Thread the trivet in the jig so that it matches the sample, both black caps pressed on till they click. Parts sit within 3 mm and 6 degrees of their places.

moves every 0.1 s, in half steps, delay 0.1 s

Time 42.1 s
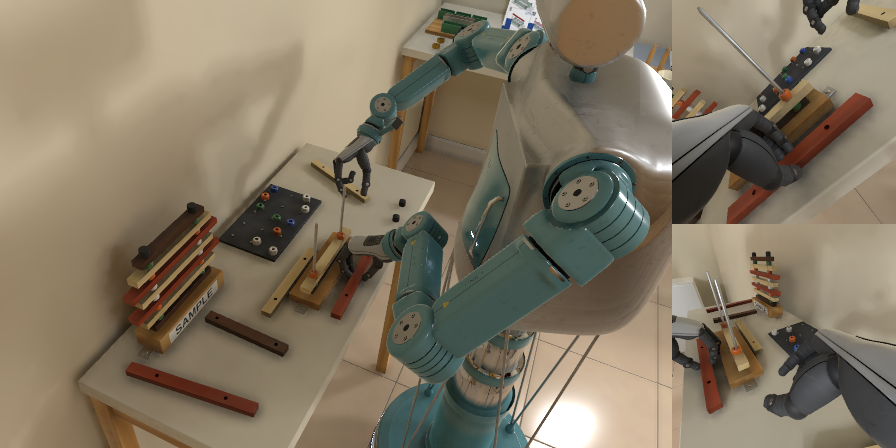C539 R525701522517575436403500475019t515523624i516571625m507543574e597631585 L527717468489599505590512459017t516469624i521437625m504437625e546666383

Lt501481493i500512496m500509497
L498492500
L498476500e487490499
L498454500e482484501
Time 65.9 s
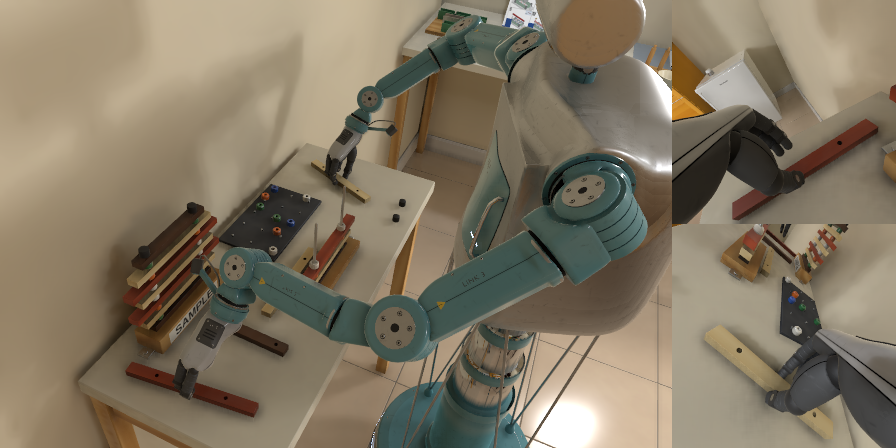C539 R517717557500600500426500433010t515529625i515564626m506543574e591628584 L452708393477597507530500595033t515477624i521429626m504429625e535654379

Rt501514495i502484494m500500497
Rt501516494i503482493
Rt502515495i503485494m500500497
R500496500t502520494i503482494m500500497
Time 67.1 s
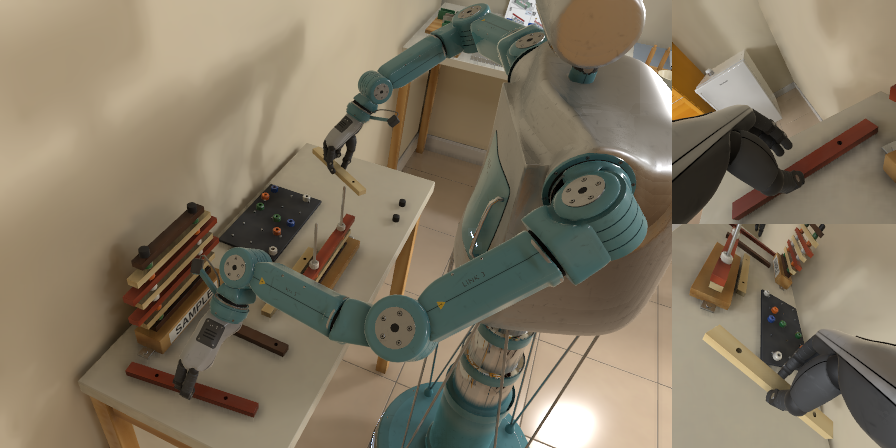C539 R514700545500600501415501447008t515530624i516561625m506544565e593621586 L452708393477597507530500595033t515477624i521429626m504429625e535654379

R478438415498540500500t501515496i502485495
R478438413498540500500m500501499
R478438415500540500500
R480436414500540500500t501514496i502486495
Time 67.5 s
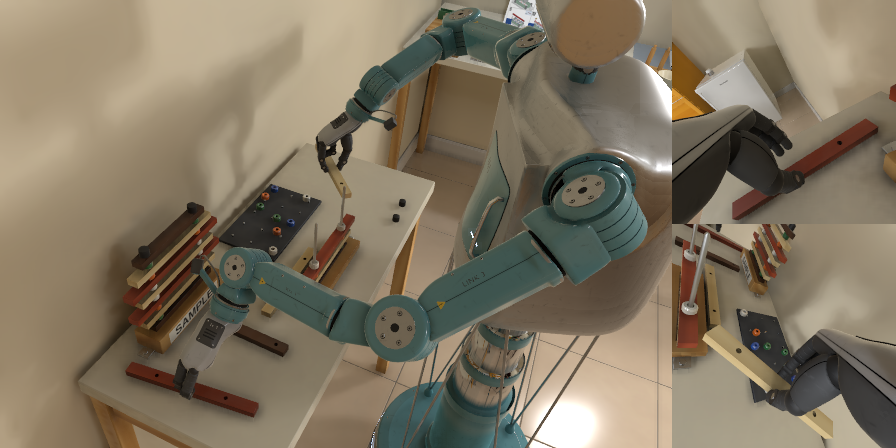C539 R510687527500600500404500472009t515530624i515561625m506545563e586623584 L452708393477597507530500595033t515477624i521429626m504429625e535654379

R483436409500540500500t501513497i502487496
R484438407500540500500e398512442
R490442405500540500500t501512497i502488496e393506428
R495446402500538500500t501511497e393502412
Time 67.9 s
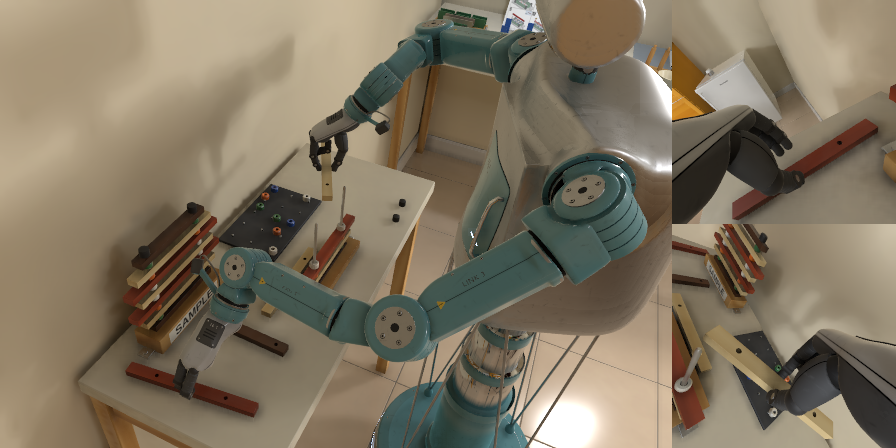C539 R506673506500600500400500504009t515530624i515561625m506545563e562627572 L452708393477597507530500595033t515477624i521429626m504429625e535654379

R503454398500536500500t501510497i501489497
R508462397500536500500i501490497e406498384
R514474395500534500500e416478381
R517484397500530500500e428458380
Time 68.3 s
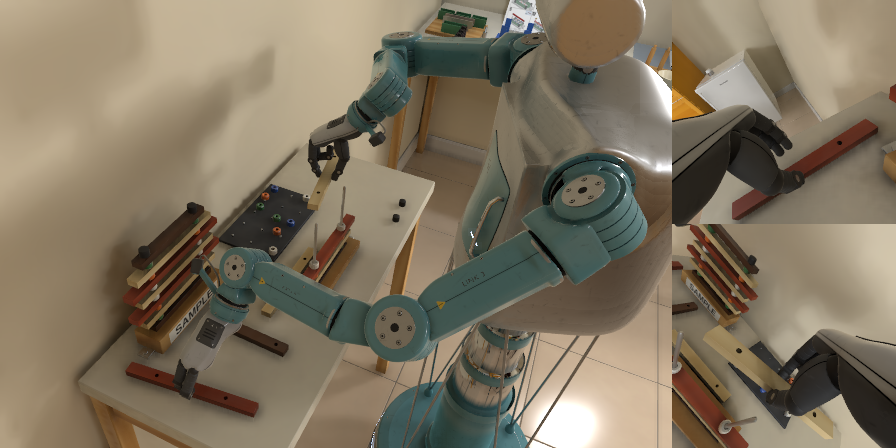C539 R507665487500600500404500527009t515529624i515561626m506545563e547627555 L452708393477597507530500595033t515477624i521429626m504429625e535654379

R516500419502522500500e449456406
R512512449502514500500t501511497i502489496e472468439
R505514478500508500500e489484472
Ri502488496e497492495
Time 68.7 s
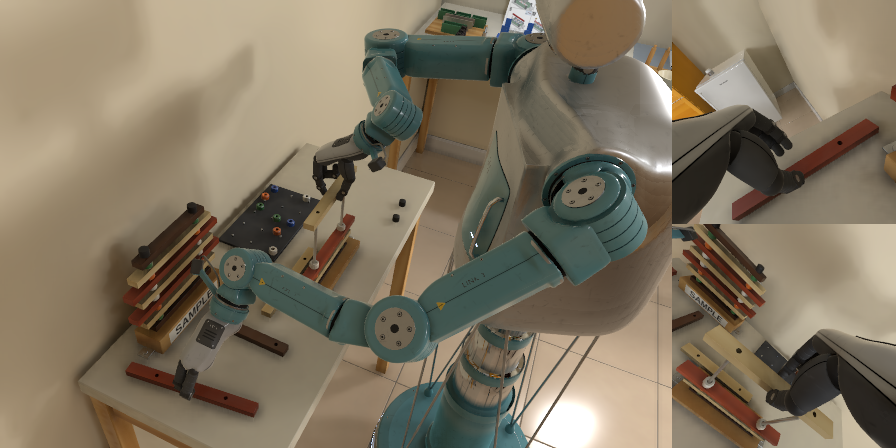C539 R509665472500600501409500540009t515529624i515561625m506545563e535620536 L452708393477597507530500595033t515477624i521429626m504429625e535654379

Rt502514496i502486496
Rt502517495i503483495
Ri503483494
R500502500t501515496i502485495
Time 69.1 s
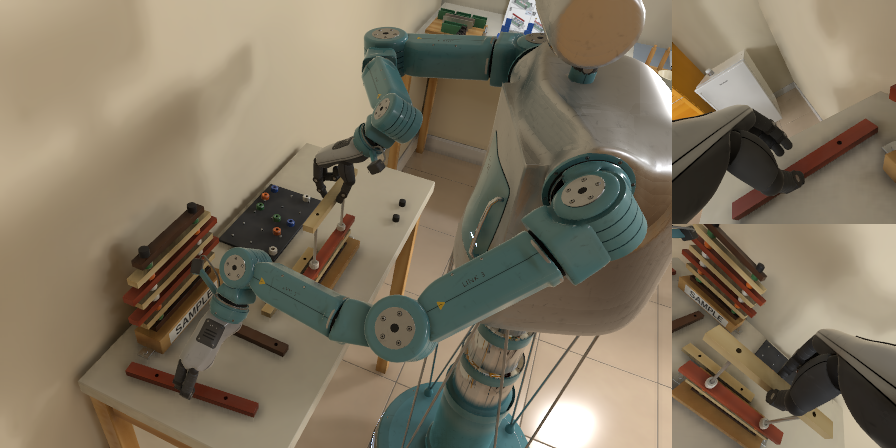C539 R509666472500600500409500541009t515530624i516561626m506545563e535619535 L452708393477597507530500595033t515477624i521429626m504429625e535654379

R500506500500502500500t501513497i501487496
R500512500t501511497i501489496e499496496
R498514500t501510497i501491497e498486500
R498512500t501508498i501492498e498484500
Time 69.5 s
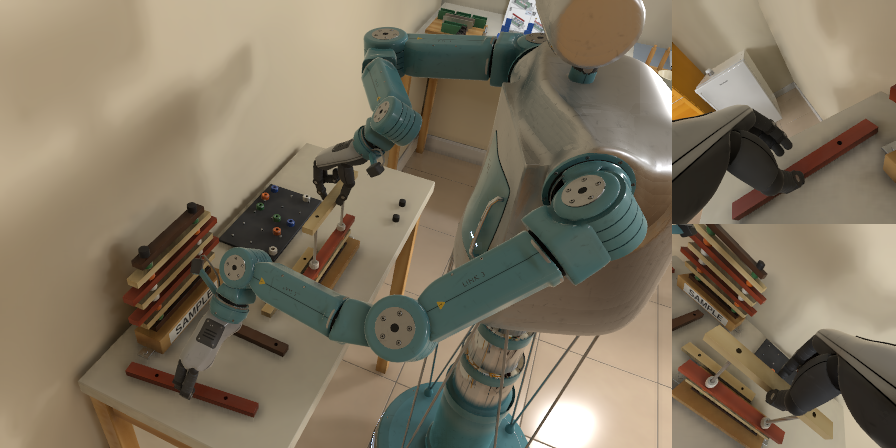C539 R509668472500600501409500542009t515529624i515561626m507545563e535619534 L452708393477597507530500595033t515477624i521429626m504429625e535654379

R500510500e499486502
R502508500t502511497i502489496e499492496
Rt501510498i501490497e500496498
R500502500t501509498i501491497
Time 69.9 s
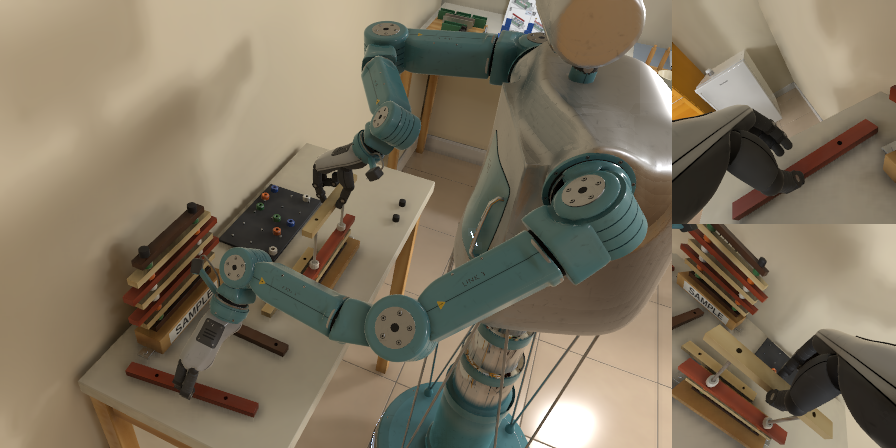C539 R509670472500600501409500542009t515529624i515561625m507545563e534616534 L452708393477597507530500595033t515477624i521429626m504429625e535654379

Rt501511497i502489497
hold
hold
R500512500t501510498i501490497e499496496
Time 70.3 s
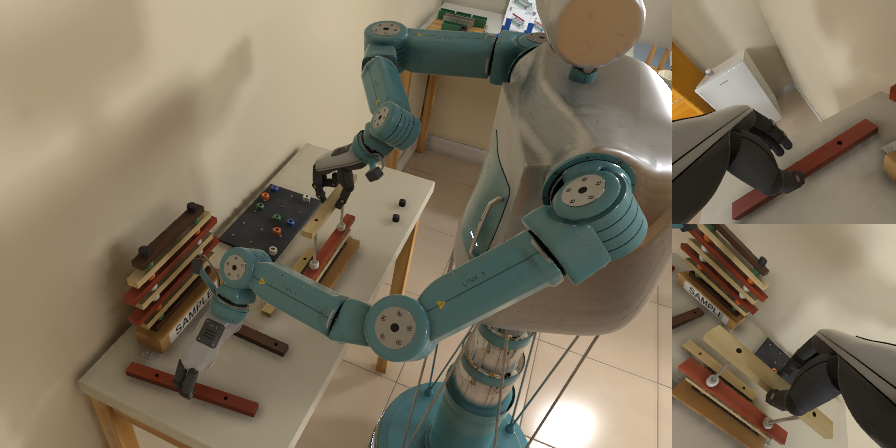C539 R509670472500600500409500542009t515529624i516561626m507545563e534616534 L452708393477597507530500595033t515477624i521429626m504429625e535654379

R500528500t501509498e498492492
R500550500e499504494
R500572500t501508498i501491497e500526494
R500584500500502500500i501492497e503546489
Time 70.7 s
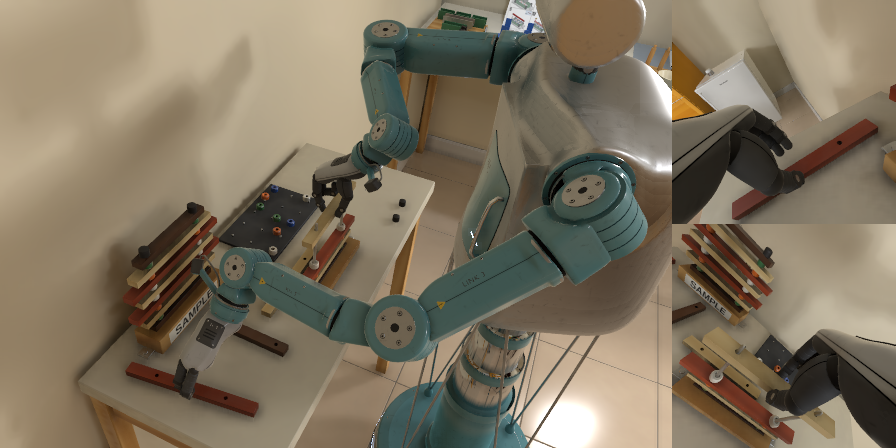C539 R509677472500600501409500542009t515529624i515561626m507545563e534615534 L452708393477597507530500595033t515477624i521429626m504429625e535654379

R500584500t501507498i501493498e506548490
R500568500t500503499i500497499e504536493
R502546500t500499500i500500501
R500522500i500501500
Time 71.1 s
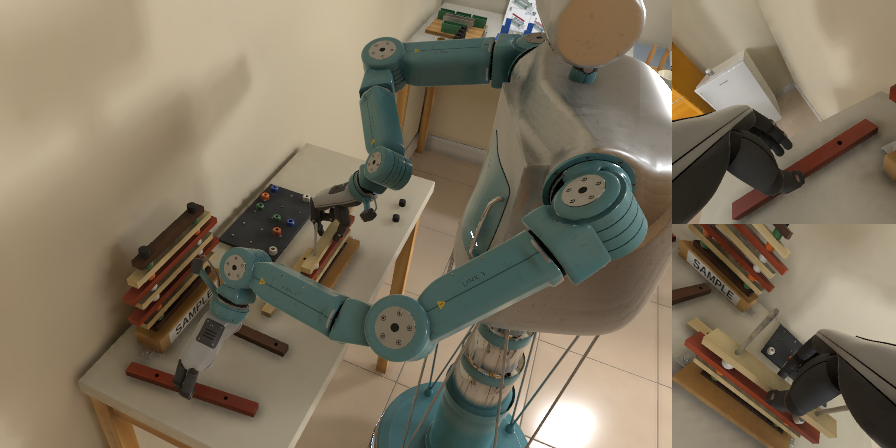C539 R509693472500600501409500543010t515529624i515562626m507545563e535624531 L452708393477597507530500595033t515477624i521429626m504429625e535654379

Rt500498500i500501500
Rt500498500i500502499
Rt500499500i500501500
R500490500t501495500i500507500m500500502
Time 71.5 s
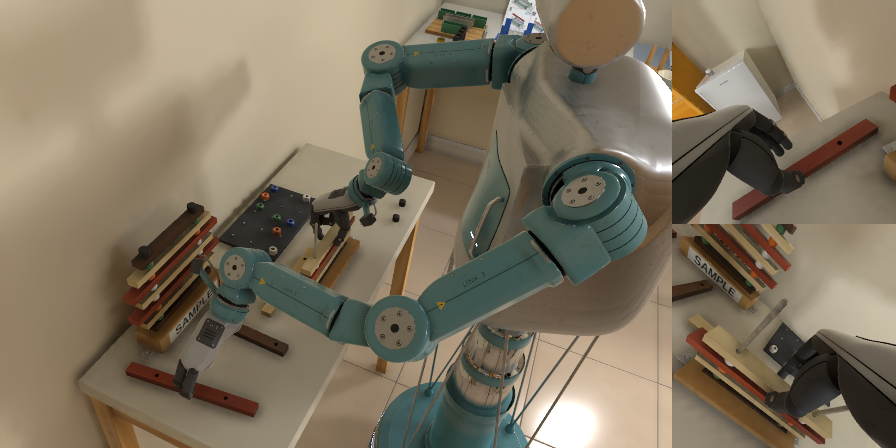C539 R509695472500600501409500543013t515526624i515564625m507545563e535626531 L452708393477597507530500595033t515477624i521429626m504429625e535654379

R500474500t500496500m500498504
R493466504496498501500t500497500m500499508
R484466510492496502500m500499508
R470476520485490506500m500500506
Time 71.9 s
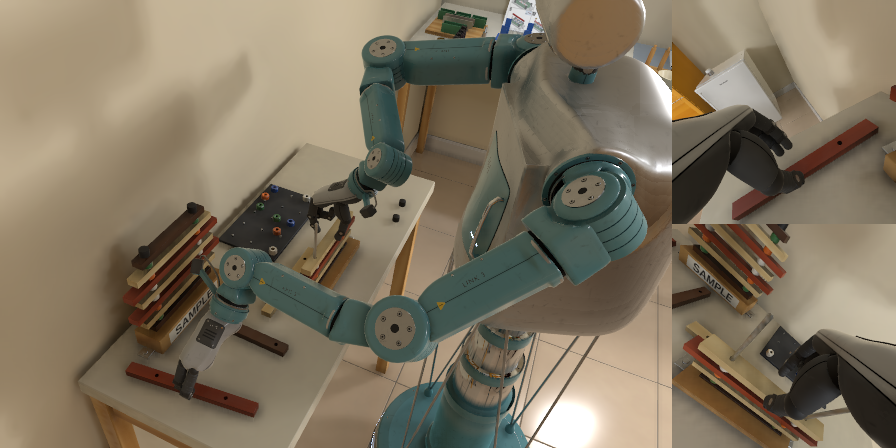C539 R508690473500600499409500542019t515523624i515570626m507543569e535624533 L452708393477597507530500595033t515477624i521429626m504429625e535654379

R452488529478486510500
R441508534471482509500t500501500m500500502e533498578
R435528535470482510500e538510575
R435548535468480510500e541526564
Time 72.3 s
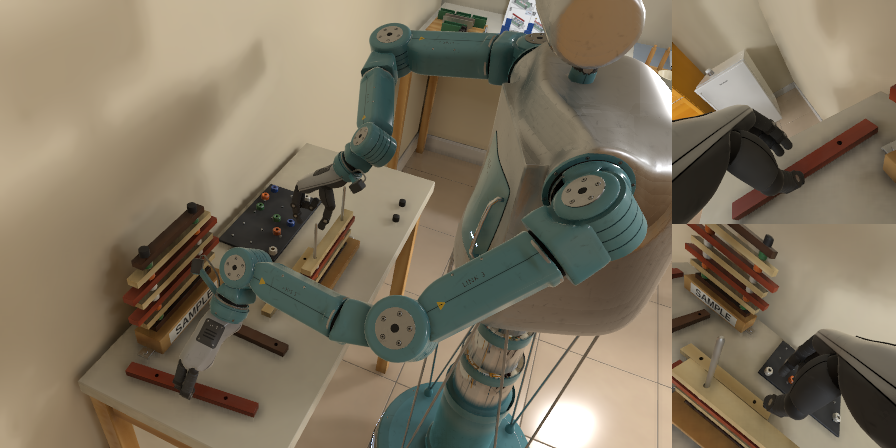C539 R498689478494598482405500532019t515523624i515571626m507543573e539622546 L452708393477597507530500595033t515477624i521429626m504429625e535654379

R439564534469480508500e539538548
R445572535469480506500e536542534
R451574533470480506500e531542523
R464562528477484506500e521536511
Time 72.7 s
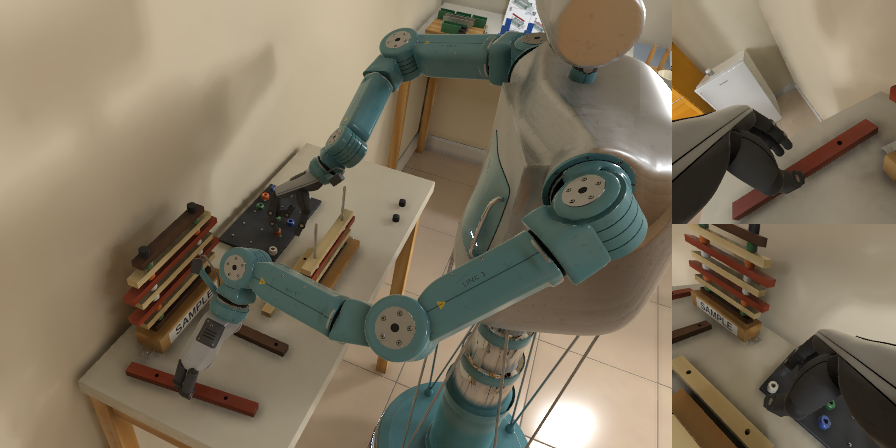C539 R485701484494592460402501518019t515523624i515571626m507543574e547628556 L452708393477597507530500595033t515477624i521429626m504429625e535654379

R476544521483488504500
R488524509490494502500
R495510503496498501500
hold
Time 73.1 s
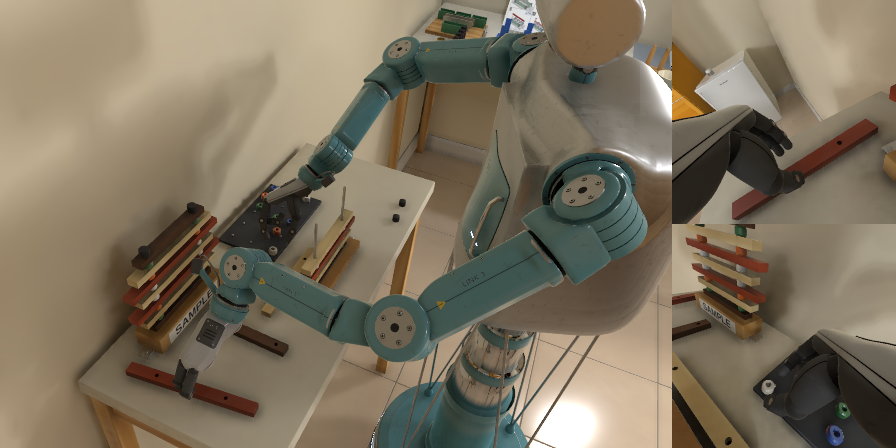C539 R481709488495587450401500510019t515524624i515571626m507543574e550633557 L452708393477597507530500595033t515477624i521429626m504429625e535654379

R500500500
hold
R500502498
R493504489
R489510482
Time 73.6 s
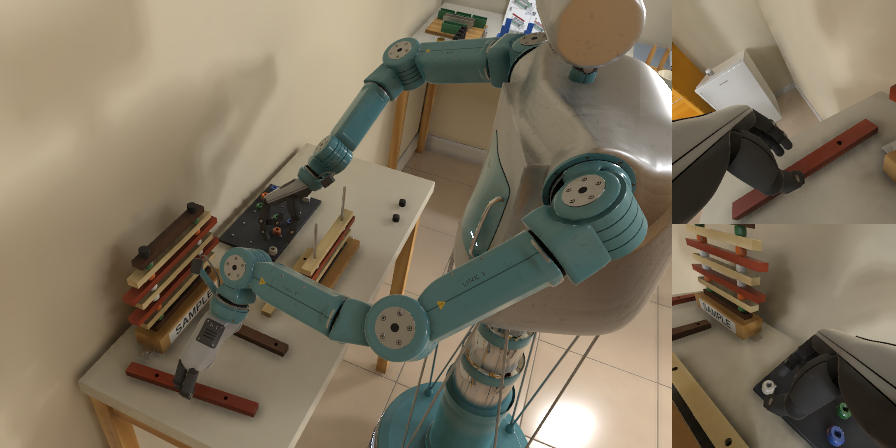C539 R481709487495587450401500510019t515524624i515571626m507543574e550634557 L452708393477597507530500595033t515477624i521429626m504429625e535654379

R489522482
R492528486t500504500i500495500
R496526493t500505500i500494500
R500518498t500505500i500494500
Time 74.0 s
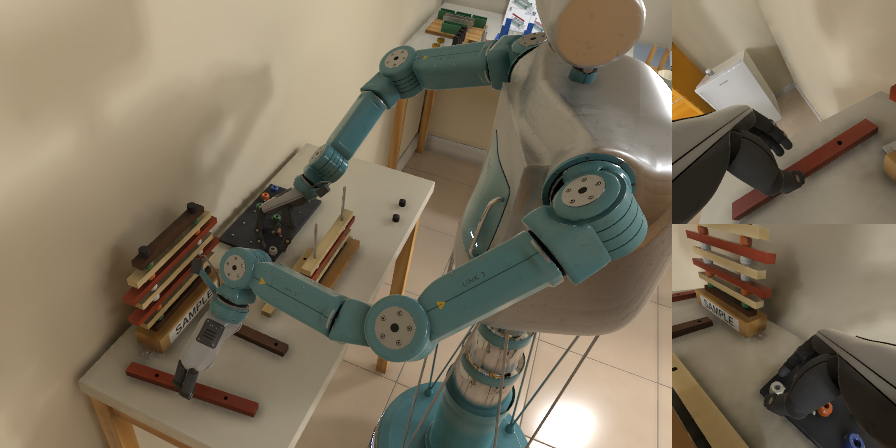C539 R479714484495587450401500510016t515525624i515568626m507543574e549637553 L452708393477597507530500595033t515477624i521429626m504429625e535654379

Rt500505500i500494500
Rt500504500
Rt500501500i500497499
Rt500507498i501491497m500500499
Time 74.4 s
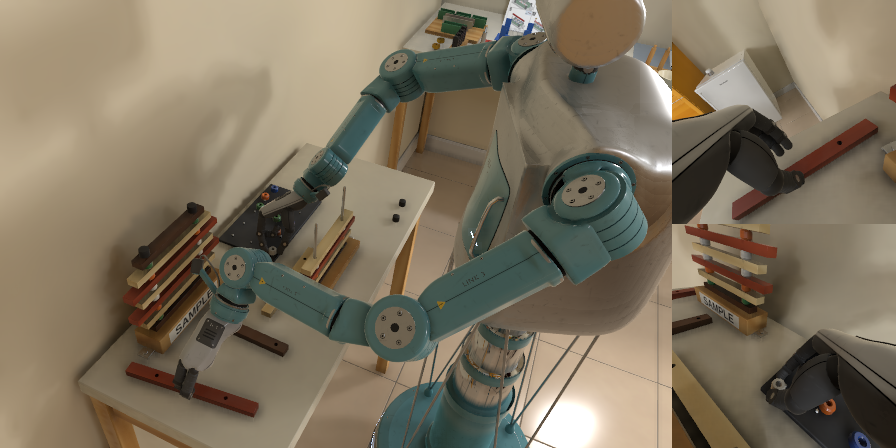C539 R479715484495587450401500510008t516531625i515563626m507543574e549639552 L452708393477597507530500595033t515477624i521429626m504429625e535654379

Rt501510497i502488496m500500497
Rt500508498i501492498
Rt500509498i501491498m500500497
R500496500m500500497
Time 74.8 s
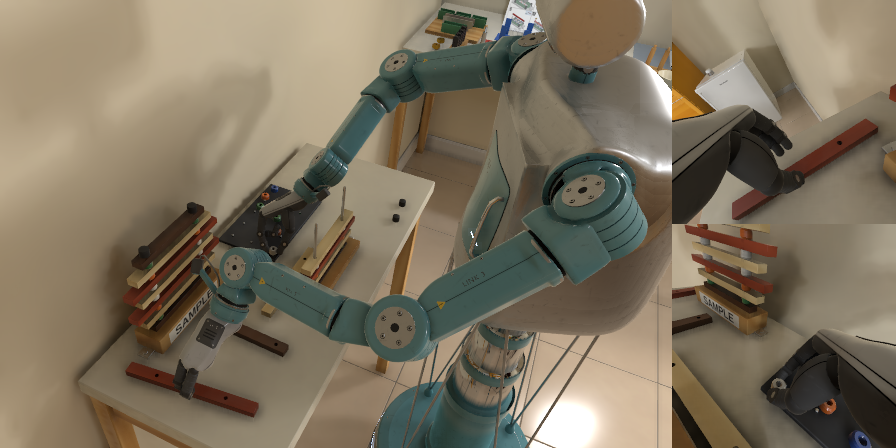C539 R479715484495587450401500510005t515532624i516560625m507543571e549639552 L452708393477597507530500595033t515477624i521429626m504429625e535654379

R500484500m500500497
R501466498t501507498i501493498m500500497
R506446492t501505498i501494498m500500497
R517430485t501504499i501496499m500500497e495454520
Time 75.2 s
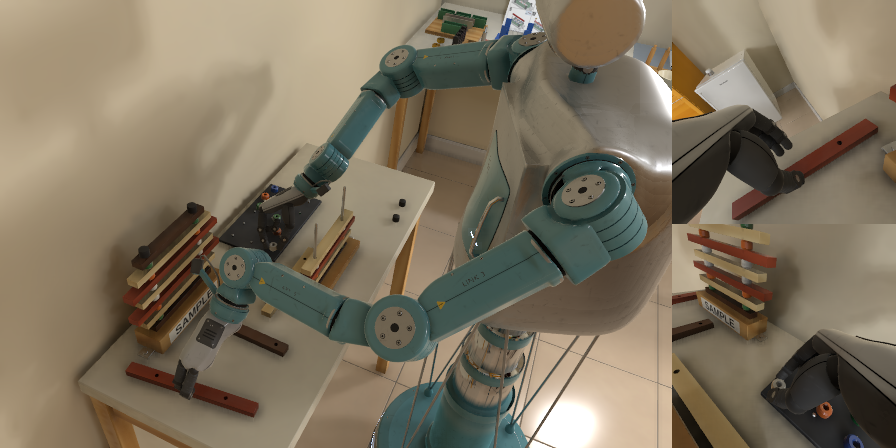C539 R480709483495587450401500511006t515532624i516560625m507544567e549635554 L452708393477597507530500595033t515477624i521429626m504429625e535654379

R528420474t501503499e495450520
R539418465t501505499m500501500
R546418461t501506498i501494498
R546416463t501507498
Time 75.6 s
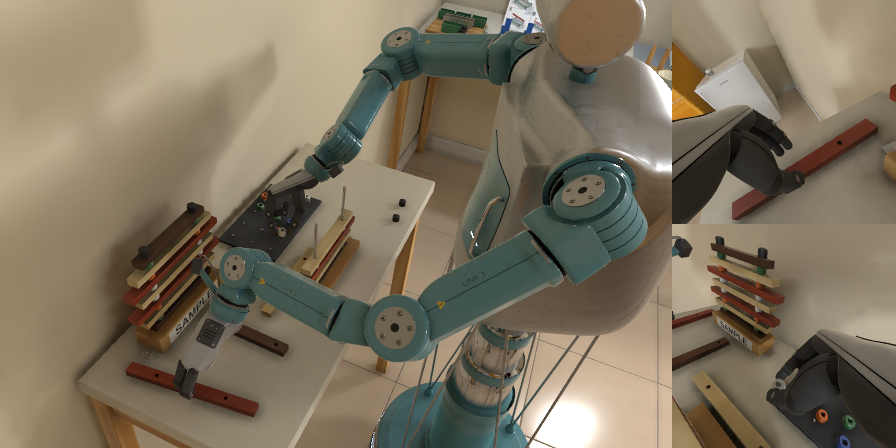C539 R486694478494587450401500511006t515531624i516561626m507544566e548628557 L452708393477597507530500595033t515477624i521429626m504429625e535654379

R545416468t501508498i501493498m500500499e496456509
R545416468t501510498i501490497m500500498e492454502
R543418460t501514496i502486495e488460495
R541426450t501513496i502487495m500500498e480464480
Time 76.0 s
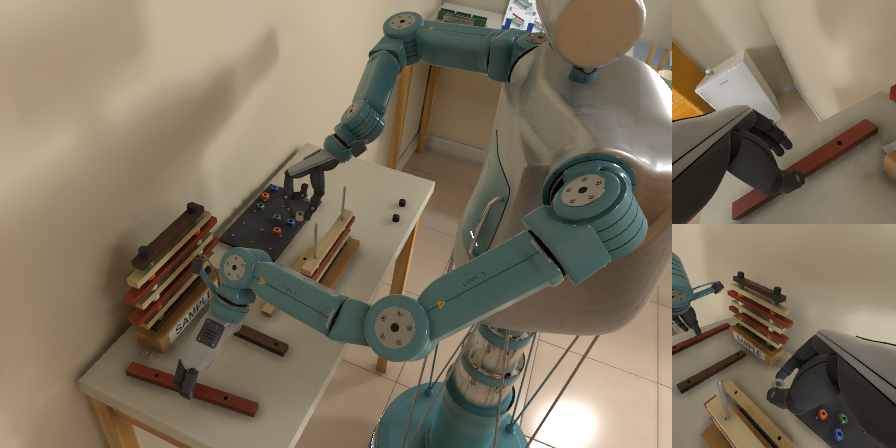C539 R495676471494587450401499511006t516532624i516560625m507545565e548620559 L452708393477597507530500595033t515477624i521429626m504429625e535654379

R535442442t501511497i502488496e473470466
R526460442t501510497i501490497
R518484456
R509500477 L500500500
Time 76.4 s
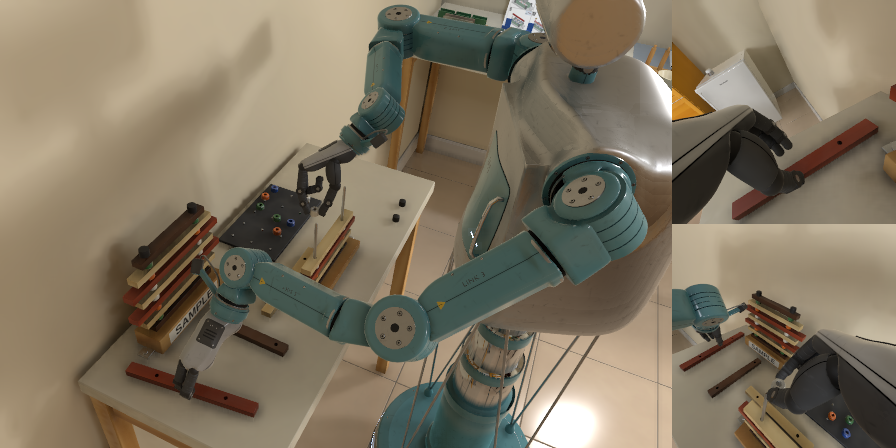C539 R502665459495587450401500510005t516532624i516560625m507544563e543614553 L452708393477597507530500595033t515477624i521429626m504429625e535654379

R504504491t501509498
Rt501508498i502491497
hold
Rt501507498i501492498
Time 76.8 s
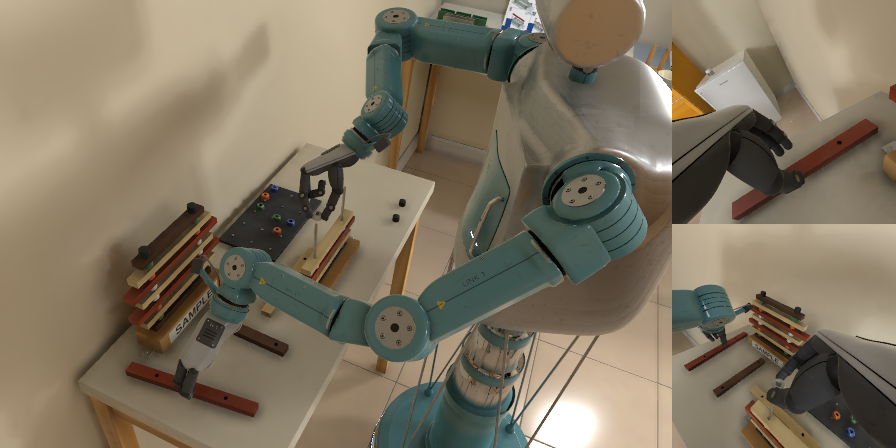C539 R503666457495587450401500510006t516532624i516560625m507544563e541614550 L452708393477597507530500595033t515477624i521429626m504429625e535654379

hold
R498508500
R498516500i501493498
R500524500500498498500t501505499i501494498
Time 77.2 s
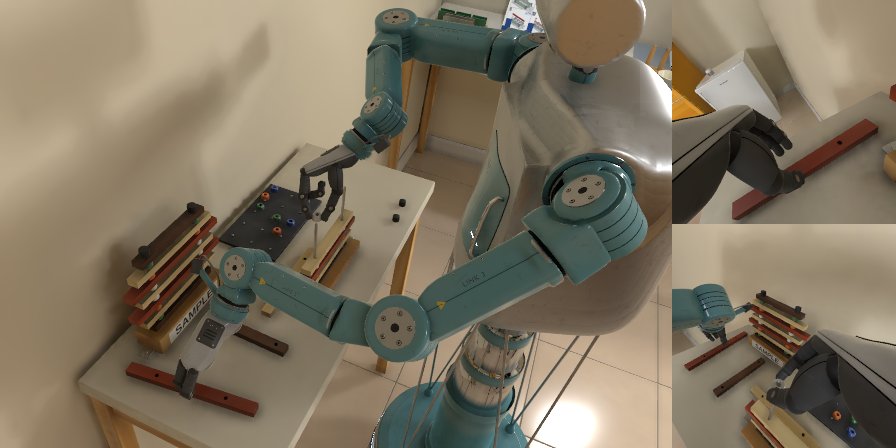C539 R502667457495587450401500510006t516532624i515560626m507544563e541615550 L452708393477597507530500595033t515477624i521429626m504429625e535654379

R500528500i501495499m500500501
R500544500500500500500t501504499m500500502
R500562500t500504499m499500503e502536493
R500578500t500503499i500496499e504544491
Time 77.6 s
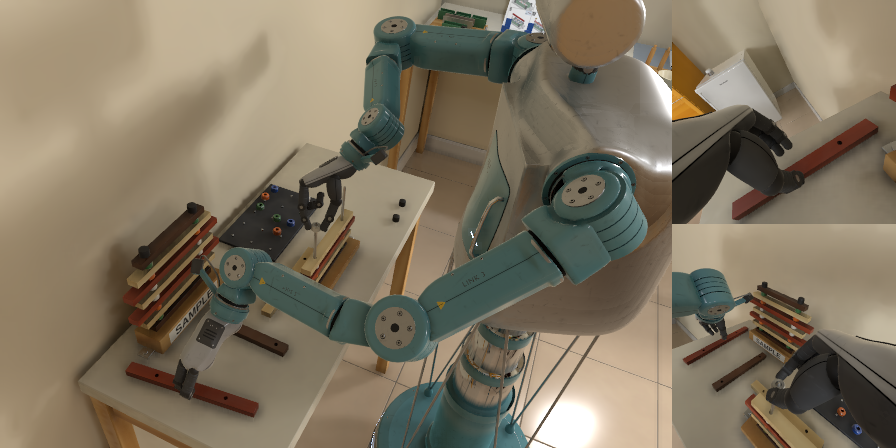C539 R502675457496587450400501510006t516531624i516561626m507544564e541619550 L452708393477597507530500595033t515477624i521429626m504429625e535654379

R502584500i500497499m500500502e506550490
R502570500t500501500i500499500m501500500
R500546500t501500500i501500500m501500499
R500522500t500499500i500501500
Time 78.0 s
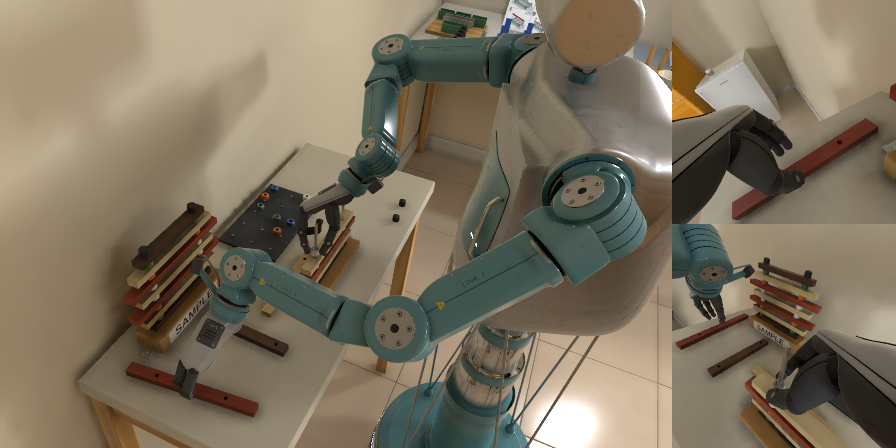C539 R503690457496587450400500510007t516531624i515561626m507544566e542629548 L452708393477597507530500595033t515477624i521429626m504429625e535654379

Rt500498500i500502500
R500502500t500498500i500502500
Rt500496500i500504500
R500494508t500493500i500508500m499500502
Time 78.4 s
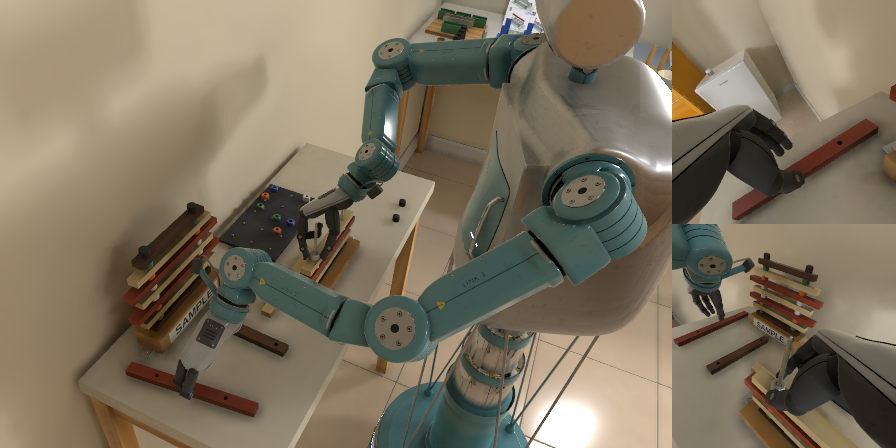C539 R503692457495587450400500510010t516528624i516563626m507544565e543631548 L452708393477597507530500595033t515477624i521429626m504429625e535654379

R502484522t499495500i499507499
R499476546500498500500m499499507
R494476566500496500500m500500506e528464559
R485488586500492500500m500500502e538460567
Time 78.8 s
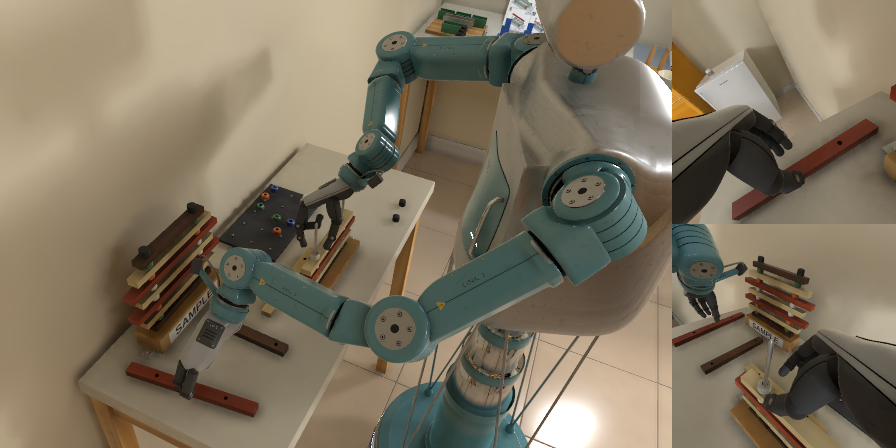C539 R503688464496587450400500509019t515523624i515570625m506543570e545628552 L452708393477597507530500595033t515477624i521429626m504429625e535654379

R478506599500488500500m500500502e547466569
R478520607500488500500m500500502e552474565
R482526608500488500500e549476555
R488532606500488500500m500500502e544478544
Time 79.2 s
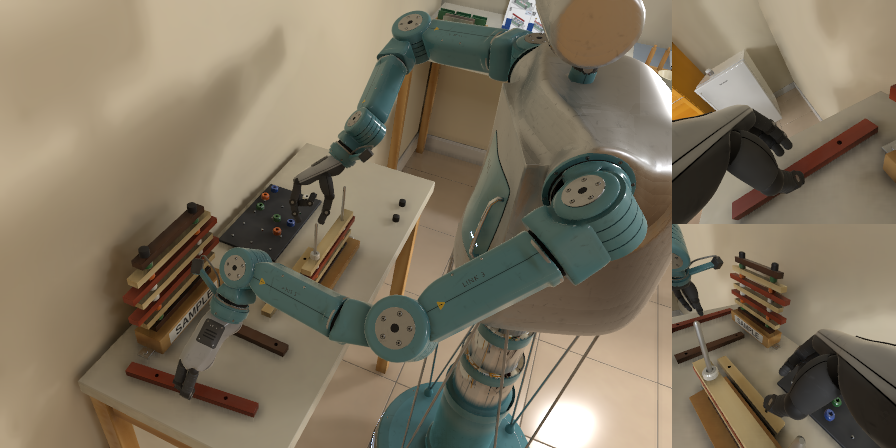C539 R499690484500587450400500501019t515523624i515571625m506543573e554621566 L452708393477597507530500595033t515477624i521429626m504429625e535654379

R492534605500490500500i500499500
R496536604500490500500
R498540604500490500500
R497540602500492500500
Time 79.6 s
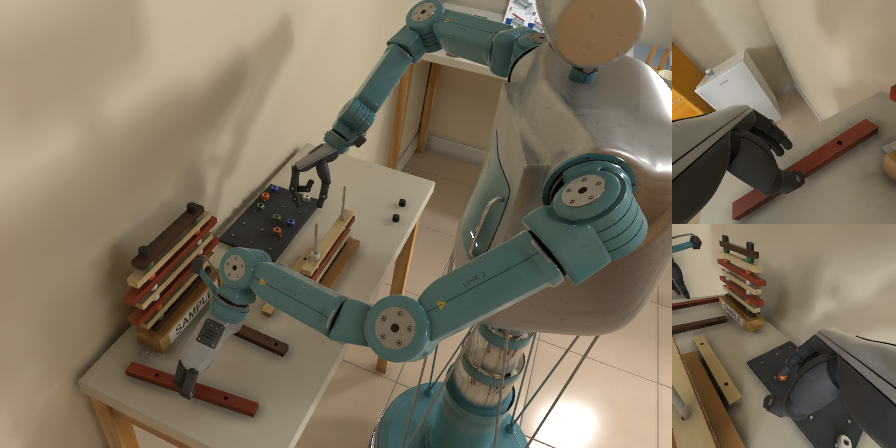C539 R498697506503586450400500493019t515523624i515571625m506543574e563617574 L452708393477597507530500595033t515477624i521429626m504429625e535654379

R495538602500492498500
R495536600500490500500
R492534599500490500500e490500492
R496532580e497516497
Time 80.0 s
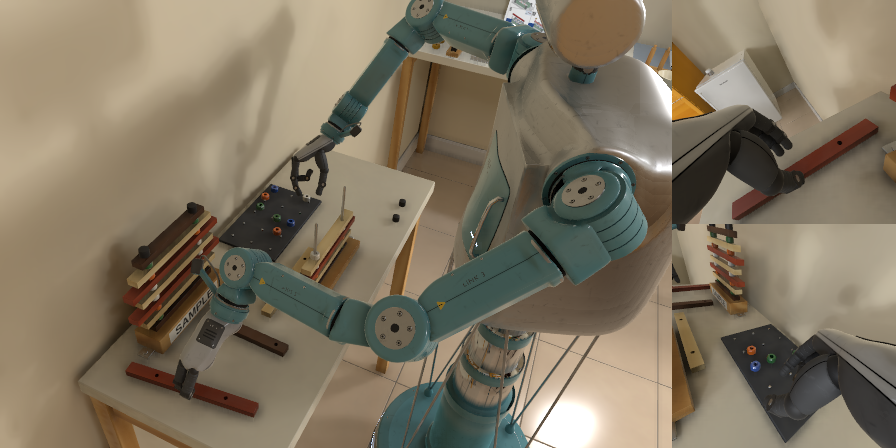C539 R497705528506586450401500487019t515523624i515570625m506543574e563612574 L452708393477597507530500595033t515477624i521429626m504429625e535654379

R498524556501496498500e502520500
R497512530
hold
R500500502
